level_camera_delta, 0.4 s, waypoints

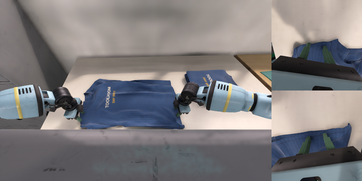R 264 612 310, 0 100 1, 1 1 -100, 43. L -340 611 278, 1 100 0, -3 0 100, 42. Base. Head 0 52. Camera 1432, 0 79 62, 100 0 0

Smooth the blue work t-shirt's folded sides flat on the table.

R500504501500500500499 L500505500500500500500 B500500500
